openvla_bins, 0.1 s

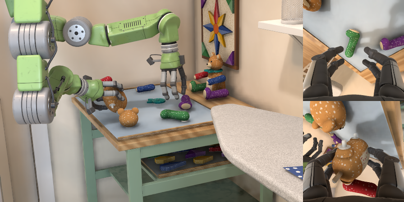R -139 -10 1813, 62 23 75, -77 39 51, 65, tips 19 -40 146, 18 42 146, -18 43 146, -18 -41 146. L 84 -27 1796, 13 97 21, 39 -25 89, 50, tips 19 33 146, 18 -32 147, -18 -32 147, -18 33 146. Base. Camera 577, -4 -96 -28

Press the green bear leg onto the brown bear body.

128 128 128 128 128 128 102 128 128 128 128 128 128 128 128 128 128 128 128 130 133 125 133 142 131 100 128 128 128 128 128 128 128 128 128 128 128 128 128 128 128
